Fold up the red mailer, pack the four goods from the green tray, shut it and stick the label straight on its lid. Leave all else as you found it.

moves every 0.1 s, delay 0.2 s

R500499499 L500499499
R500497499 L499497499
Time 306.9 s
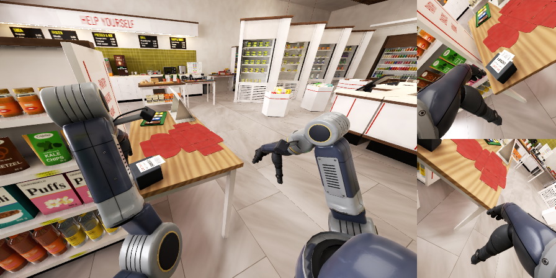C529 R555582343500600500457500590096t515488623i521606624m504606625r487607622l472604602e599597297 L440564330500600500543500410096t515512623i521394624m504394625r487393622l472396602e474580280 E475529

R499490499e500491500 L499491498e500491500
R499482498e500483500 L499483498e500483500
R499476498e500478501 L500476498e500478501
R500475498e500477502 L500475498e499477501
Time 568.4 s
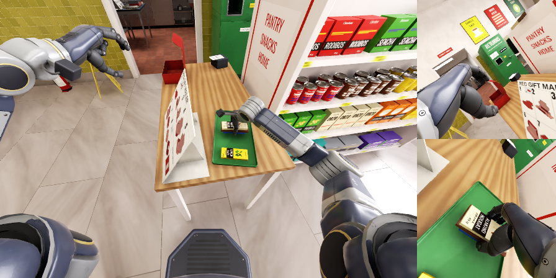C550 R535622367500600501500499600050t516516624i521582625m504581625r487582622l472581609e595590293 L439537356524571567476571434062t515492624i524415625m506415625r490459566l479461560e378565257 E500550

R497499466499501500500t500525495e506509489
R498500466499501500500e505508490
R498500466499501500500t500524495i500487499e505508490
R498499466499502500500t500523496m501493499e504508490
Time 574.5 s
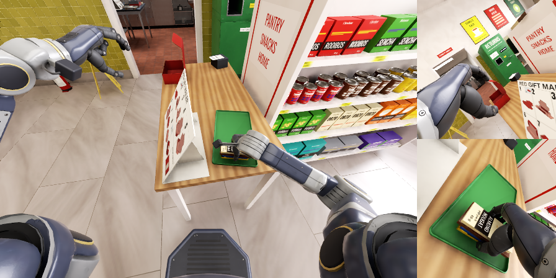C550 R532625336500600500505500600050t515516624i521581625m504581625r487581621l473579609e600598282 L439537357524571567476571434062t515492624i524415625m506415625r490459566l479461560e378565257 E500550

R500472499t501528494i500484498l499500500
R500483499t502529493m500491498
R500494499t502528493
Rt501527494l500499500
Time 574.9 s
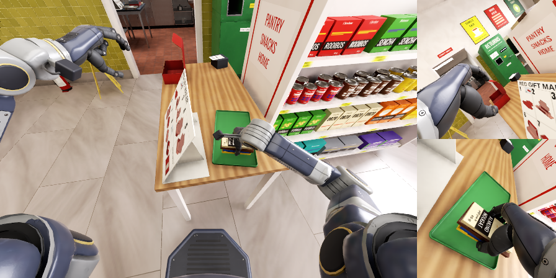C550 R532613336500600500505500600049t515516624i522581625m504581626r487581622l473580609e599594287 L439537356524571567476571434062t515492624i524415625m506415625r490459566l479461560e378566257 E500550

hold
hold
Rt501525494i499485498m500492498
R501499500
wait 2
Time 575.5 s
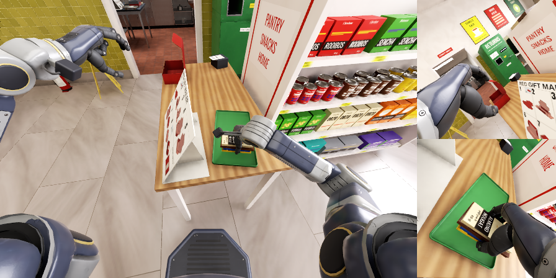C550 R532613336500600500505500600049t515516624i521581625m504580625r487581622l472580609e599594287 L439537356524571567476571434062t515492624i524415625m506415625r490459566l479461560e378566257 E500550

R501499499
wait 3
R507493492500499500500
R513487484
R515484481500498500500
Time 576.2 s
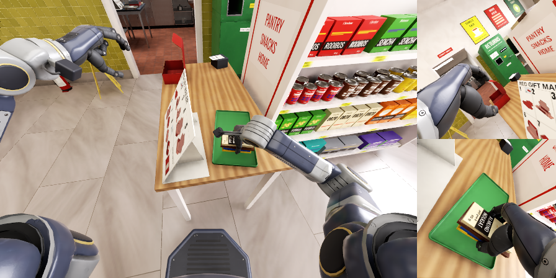C550 R532613336500600500505500600049t515516624i521581625m504580625r487581622l472580609e600594286 L439537356524571567476571434062t515492624i524415625m506415625r490459566l479461560e378566257 E500550

R515484482e513494492
R515485482500498500500e514493491
R515485482500498500500e516489490
R515485482e519483490
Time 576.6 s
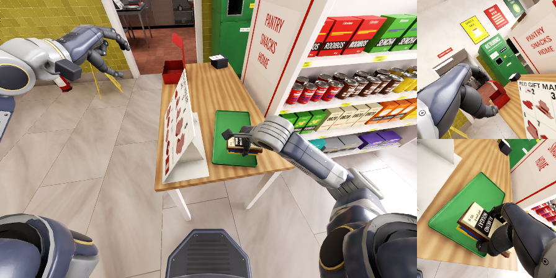C550 R539606329500600500502500600049t515516624i521581625m504580625r487581622l472580609e606592282 L439537356524571567476571434062t515492624i524415625m506415625r490459566l479461560e378566258 E500550

R514486483500499500500e519480489
R509491489e512487493
R503496496499499500500
hold
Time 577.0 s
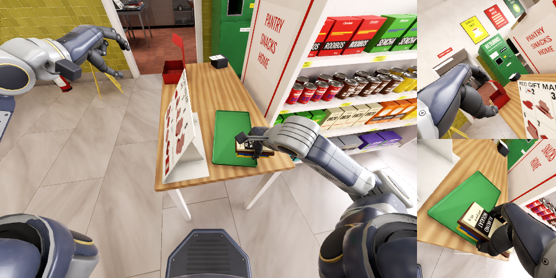C550 R545601321500600501500499600049t515516624i521581625m504580625r487581622l472579609e613586277 L439537357524571567476571434062t515492624i524415625m506415625r490459566l479461560e378566258 E500550

hold
hold
hold
hold
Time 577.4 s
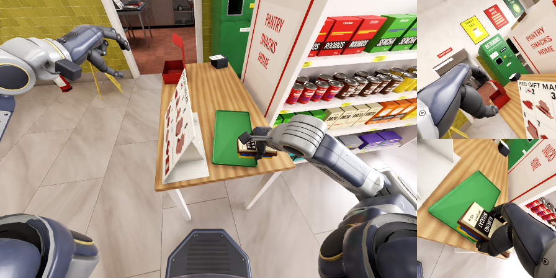C550 R545600321500600500499500600049t515516624i521581625m504580625r487581622l472579609e613585277 L439537357524571567476571434062t515492624i524415625m506415625r490459566l479461560e378565257 E500550

B499501500
B497502499
B496504498
B495505498
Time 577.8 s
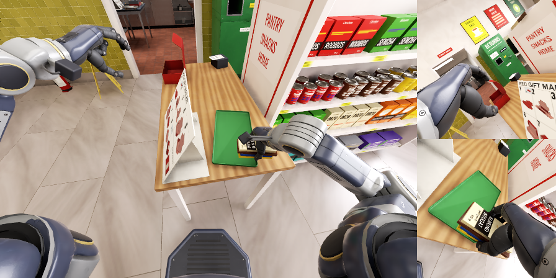C550 R545600321500600499499501600049t515516624i521581625m504580625r487581622l472579609e613585277 L439537356524571567476571433062t515492624i524415625m506415625r490459566l479461560e378565257 E500550

B495505498
B494505498
B493506498
B493507498
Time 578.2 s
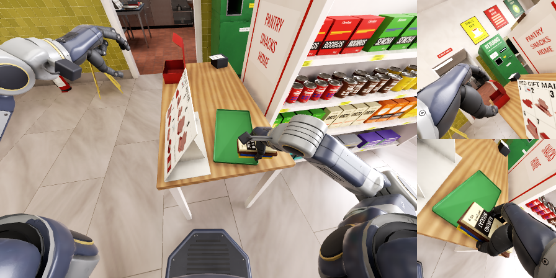C550 R545600321500600500499500600049t515516624i521581625m504580625r487581622l472579609e613585277 L439537357524571567476571434062t515492624i524415625m506415625r490459566l479461560e378565258 E500550

Rt502526494m500493499l501500500 B493507498
B492507498
B492507497
Rl500499500 B493506497
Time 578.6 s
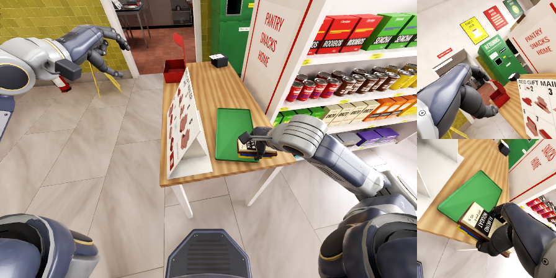C550 R545600321500600500499500600049t516516624i521581625m504581625r487581622l473580609e613585277 L439537357524571567476571434062t515492624i524415625m506415625r490459566l479461560e378565257 E500550

B494506498
B495505499
B496504498
B497503499
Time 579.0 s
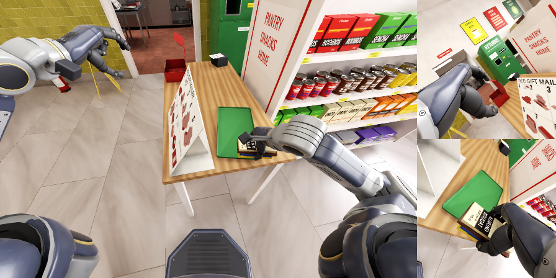C550 R545600321500600500499500600049t516516624i521581625m504581625r487581622l473579609e613585278 L439537357524571567476571434062t515492624i524415625m506415625r490459566l479461560e378565258 E500550

B497503499
hold
B497503499
B490509497
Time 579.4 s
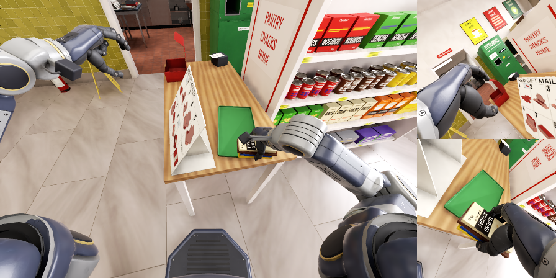C550 R545600321500600500499500600049t516516624i521581625m504581625r487581622l473579609e613585278 L439537357524571567476571434062t515492624i524415625m506415625r490459566l479461560e378565258 E500550

B479519493
B469529489
B463536487
R496497497501500499500 B460538487
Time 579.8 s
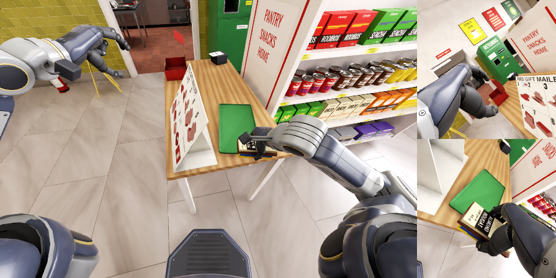C550 R545601320499600499499501600049t516516624i521581625m504581625r487581622l473579609e611585276 L438537356523571567476571433062t515492624i524415625m506415625r490459566l479461560e376565256 E500550

B463535488
R502501502 B469529490
B479520493
B490510496
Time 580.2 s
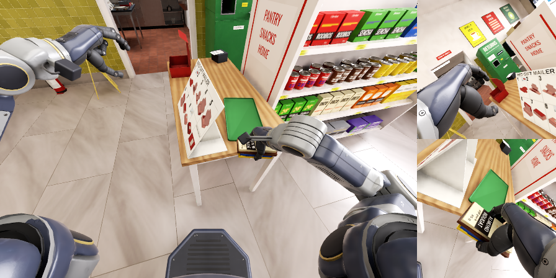C550 R545600322501600500499500600049t516516624i521581625m504581625r487581622l473579609e614585279 L439537357524570567476571434062t515492624i524415625m506415625r490459566l479461560e379566259 E500550

Rt501525495l500499500 B498506495
B499512488
B497523478
B496535469
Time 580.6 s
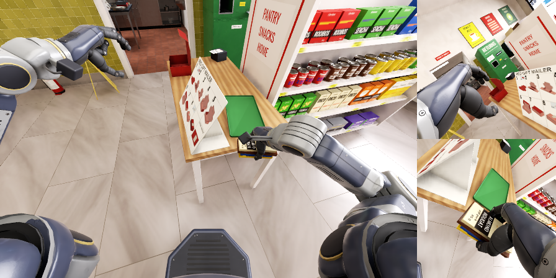C550 R545601321500600500500500600049t516516624i521581625m504581625r487581622l473579609e611585277 L439537357523571567476571433062t515492624i524415625m506415625r490459566l479461560e377565257 E500550

B495545461
B494552454
B493557448
B494561444
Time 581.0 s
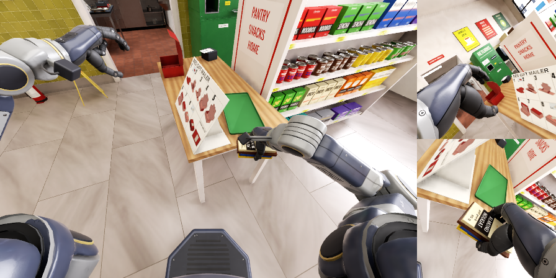C550 R545600321500600500499500600049t516516625i521581625m504581625r487581622l473579609e613585278 L438537357524570567476571434062t515492624i524415625m506415625r490459566l479461560e378566258 E500550

B494564442
B494565442
B494563443
B494559446
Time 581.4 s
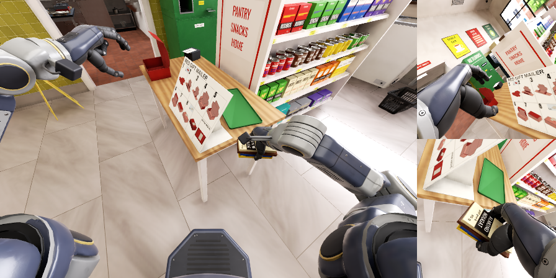C550 R545600321500600500499500600049t516516625i521581625m504581625r487581622l473579609e613585278 L439537357524571567476571434062t515492624i524415625m506415625r490459566l479461560e378565258 E500550

Rt500525494l501499500 B494553451
B495546458
B496538466
Rt500527494i500484498m500492499 B497528475
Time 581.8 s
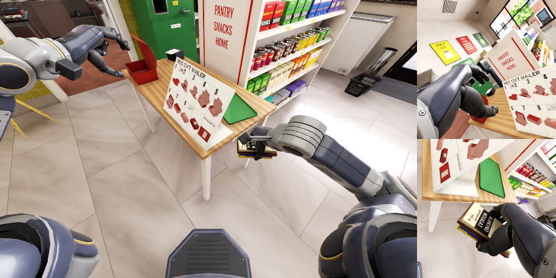C550 R545600322501600500500500600049t516516624i521581625m504581625r487581622l473579609e614585278 L439537357524571567476571434062t515492624i524415625m506415625r490459566l479461560e379565258 E500550

B498518484
B499508493
B500506494
Rt500525494i500485498m500492498 B500512489
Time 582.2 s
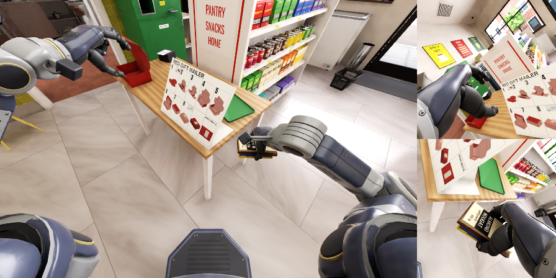C550 R546600321501600500500500600049t515516625i521581625m504581626r487581622l473579609e614585277 L439537357524571567476571434062t515492624i524415625m506415625r490459566l479461560e379565258 E500550

B500522480
B501532472
B502540464
B502547457
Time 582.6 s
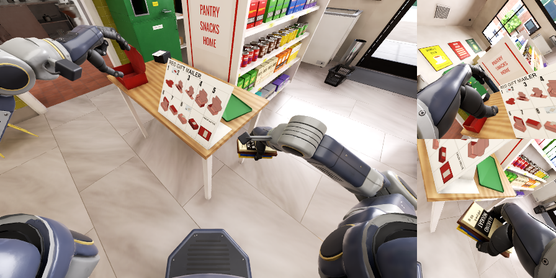C550 R545601321500600500499500600049t515516624i521581625m504580625r487581622l473579609e611585278 L438536357523571567476571434062t515492624i524415625m506415625r490459566l479461560e377566258 E500550

B503554452
B503559447
B504562443
B504565441
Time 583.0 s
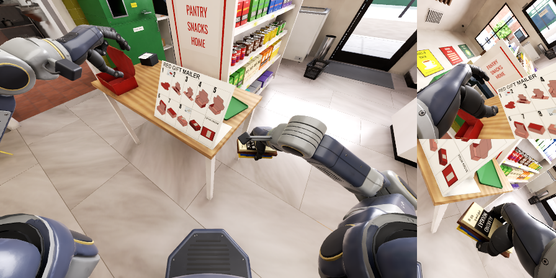C550 R545600321500600500499500600049t515516624i521581625m504580625r487581622l473579609e612585278 L438537357524571567476571434062t515492624i524415625m506415625r490459566l479461560e377565258 E500550

B504567440
B504567439
B505565440
B504562443
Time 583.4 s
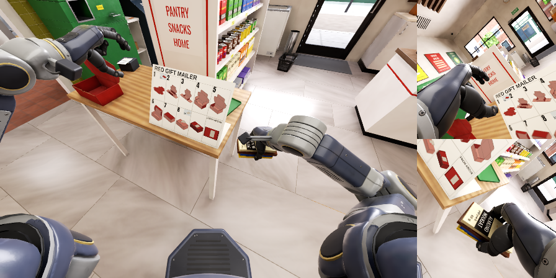C550 R545600322500600500499500600049t515516624i521581625m504580625r487581622l473579609e613585278 L439537357524571567476571434062t515492624i524415625m506415625r490459566l479461560e378565258 E500550

B504559447
B503554451
B502547457
B502540464
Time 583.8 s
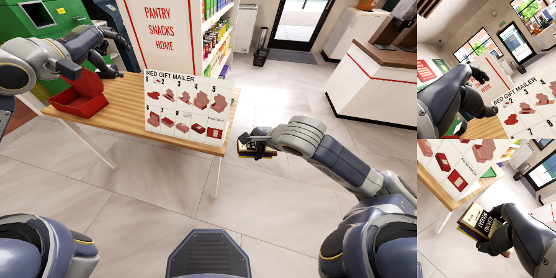C550 R545600321500600500500500600049t515516624i521581625m504580625r487581622l473579609e613585277 L439537357524571567476571434062t515492624i524415625m506415625r490459566l479461560e378565258 E500550

B502532471
B501523479
Rt501525494i499485498l500499500 B500514487
B500506495
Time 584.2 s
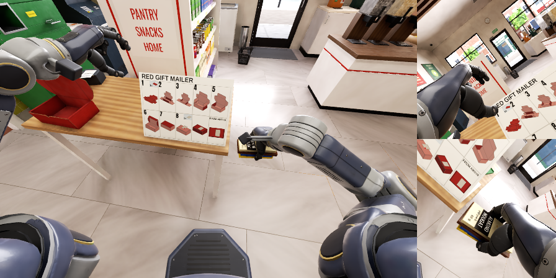C550 R546600321501600500500500600049t515516624i521581625m504580625r487581622l473579609e614585277 L439537357524571567476571434062t515492624i524415625m506415625r490459566l479461560e379565258 E500550

B500505499
B500510499
B501519497
B502527496
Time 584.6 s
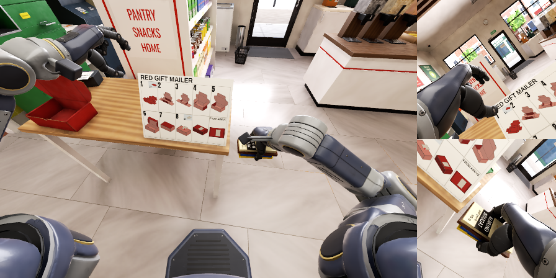C550 R545601321500600500500500600049t515516624i521581625m503580625r487581622l473579609e613585277 L439536356523571567476571434062t515492624i524415625m506415625r490459566l479461560e378565258 E500550

B503534495
B503540494
B503546493
B504551493
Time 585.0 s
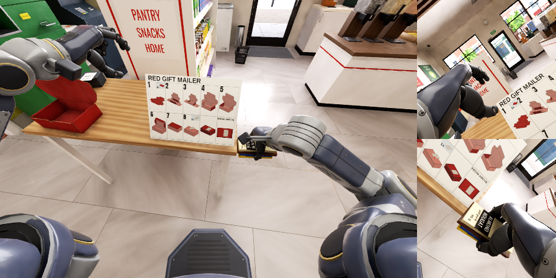C550 R545600321500600500499500600049t515516624i521581625m503580625r487581622l473579609e612585277 L438537357524571567476571433062t515492624i524415625m506415625r490459566l479461560e378565257 E500550

B504556492
B505560491
B505564490
B505566490
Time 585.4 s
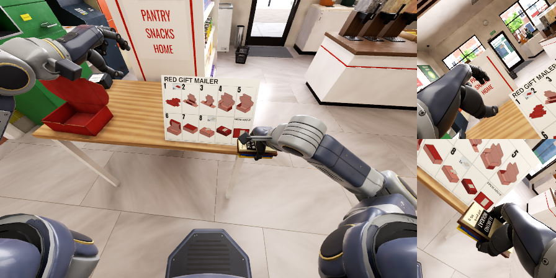C550 R545600321500600500499500600049t515516624i521581625m503580625r487581622l473579609e612585277 L438537357524571567476571434062t515492624i524415625m506415625r490459566l479461560e377565258 E500550

B505568490
B506569490
B505570490
B505569490
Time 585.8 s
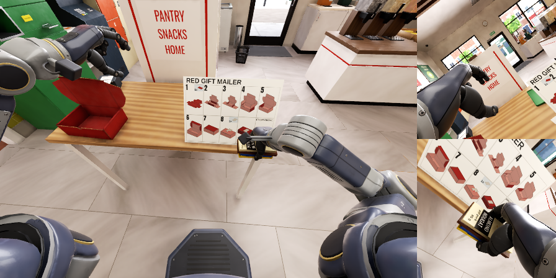C550 R545600321500600500499500600049t515516624i521581625m503580625r487581622l473579609e613585278 L439537357524571567476571434062t515492624i524415625m506415625r490459566l479461560e378565258 E500550

B505567490
B505565490
B505562491
B505558492
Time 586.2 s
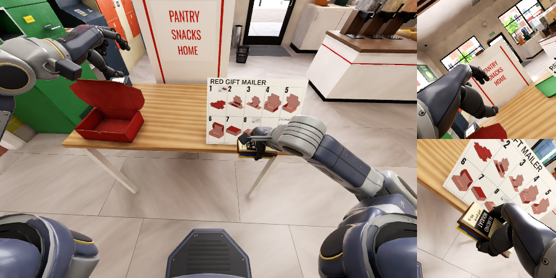C550 R545600321500600500499500600049t515516624i521581625m503580625r487581622l473579609e613585277 L439537357524571567476571434062t515492624i524415625m506415625r490459566l479461560e378565258 E500550

B504553492
B503548493
Ri500485498m501492498l499499500 B503543494
B503537494
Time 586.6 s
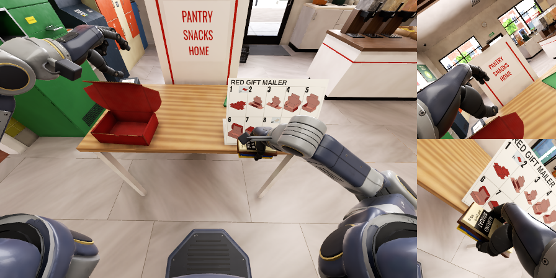C550 R545600321501600500500500600049t515516624i521581625m503580625r487581622l473579609e616585277 L439537357524571567476571434062t515492624i524415625m506415625r490459566l479461560e381565257 E500550

B502530495
B502522497
B501515498
Rt501526494l500498500 B501507499
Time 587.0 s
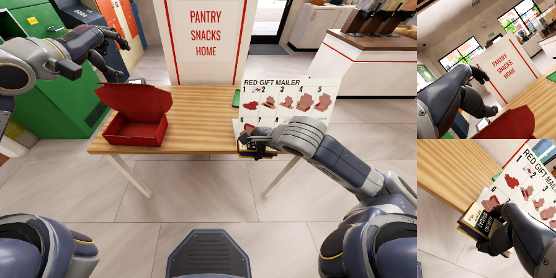C550 R545600321501600500499500600049t515516624i521581625m504580625r487581622l472579609e615585277 L439537357524571567476571434062t515492624i524415625m506415625r490459566l479461560e380565257 E500550

B501504499
B502509499
B504520498
B506530498
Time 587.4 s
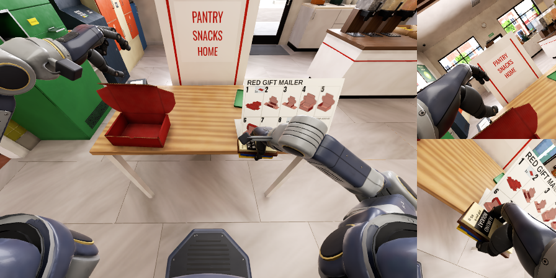C550 R545601321500600500500500600049t515516624i521581625m504580625r487581622l472578609e612585277 L439536357523571567476571434062t515492624i524415625m506415625r490459566l479461560e377565258 E500550

B508538497
Rl501498500 B510546496
B511553495
B512558494
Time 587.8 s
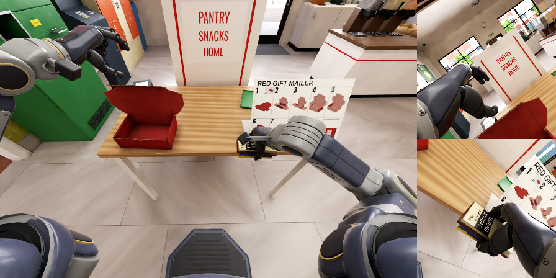C550 R545600321500600500499500600049t516516624i521581625m504580625r487580622l472578609e612585278 L438537357524571567476571434062t515492624i524415625m506415625r490459566l479461560e378566258 E500550

B513561494
B514564494
B514565494
B514565494
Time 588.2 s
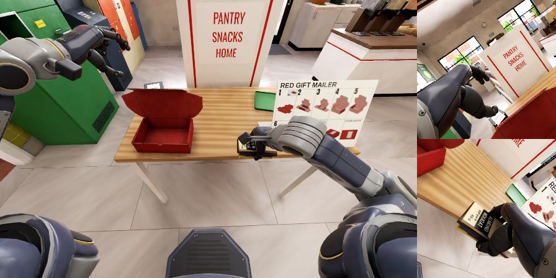C550 R545600321500600500499500600049t516516624i521581625m504580625r487580622l473578609e613585277 L439537357524571567476571434062t515492624i524415625m506415625r490459566l479461560e378565258 E500550

B514563494
B513559494
B512554495
B510548496
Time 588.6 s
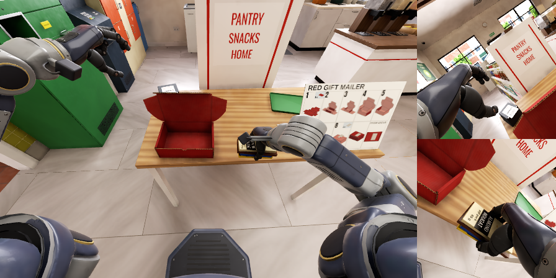C550 R545600321501600500500500600049t516516624i521581625m504580625r487580622l473578609e613585277 L439537357524571567476571434062t515492624i524415625m506415625r490459566l479461560e379565257 E500550

B508541496
B507532497
B505523498
B503514499
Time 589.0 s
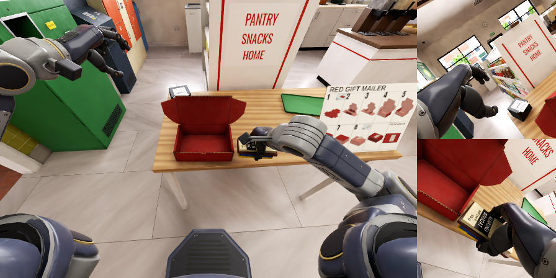C550 R546600321501600500500500600049t516516624i521581625m504580625r487580622l473578609e614585277 L439537356524571567476571434062t515492624i524415625m506415625r490459566l479461560e379565258 E500550

hold
hold
B500500500
hold
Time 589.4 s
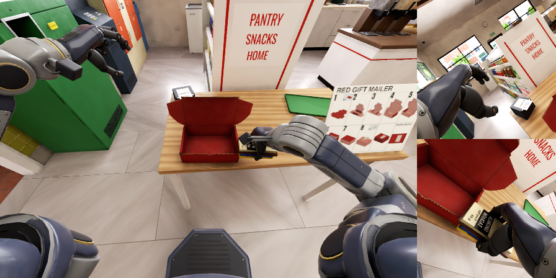C550 R546600321501600500500500600049t516516624i521581625m504580625r487580622l473578609e614585277 L439537356524571567476571434062t515492624i524415625m506415625r490459566l479461560e379565258 E500550

hold
R484500508500499500500e495484517
R471502516e487479532
R466503520500498500500t500526494l502498500e478486535
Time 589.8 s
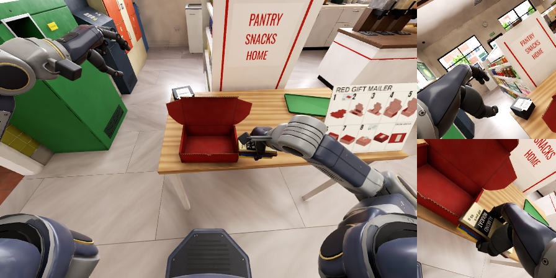C550 R543601323500600500499500600049t516516624i521581625m504580625r487580622l473578609e612583280 L438537357524571567476571434062t515492624i524415625m506415625r490459566l479461560e378565258 E500550

R465502520e474493532
R465502519501498500500e472495529
R466502518e473497525
R467502518501499501500e472496522
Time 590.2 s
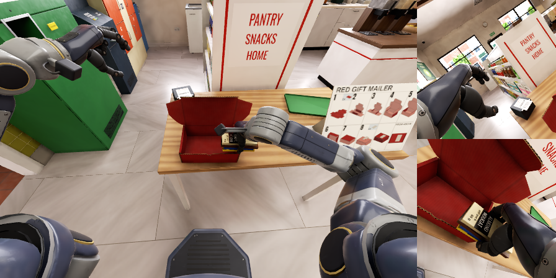C550 R527602332501600500496500600049t516516624i521581625m504580625r487580622l474578609e601578295 L439537357524571567476571434062t515492624i524415625m506415625r490459566l479461560e378565257 E500550

R467503517500499501500l500499500e472496520
R468503515e472497518
R470504513e473497515
R475508511
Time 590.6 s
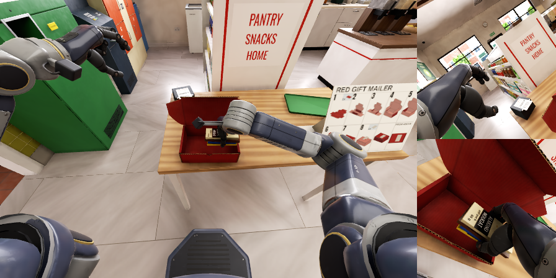C550 R512604340500600499495501600049t516516624i521581625m504580625r487580622l474578609e588576304 L439537356524571567476571434062t515492624i524415625m506415625r490459566l479461560e378565257 E500550

R481513508
R490520505
R497526502
R501529501
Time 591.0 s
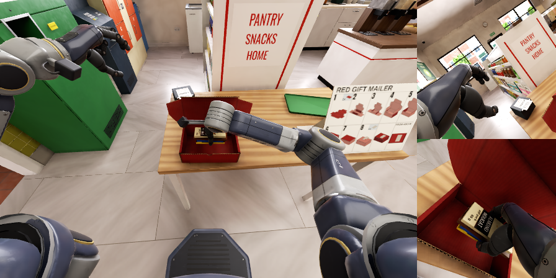C550 R504610344500600499495501600049t516516624i521581625m504580625r487580622l474578609e581578307 L439537356524571567476571434062t515492624i524415625m506415625r490459566l479461560e378565257 E500550

R501529501
R501524500
R501518500
R501513500
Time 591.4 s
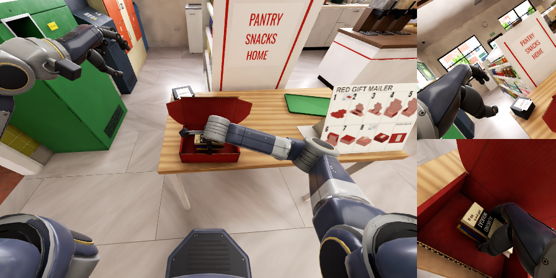C550 R503623345500600499495501600049t516516624i521581625m504580625r487580622l474578609e581585303 L439537356524571567476571434062t515492624i524415625m506415625r490459566l479461560e378565257 E500550

R501510499
R501505499
hold
hold
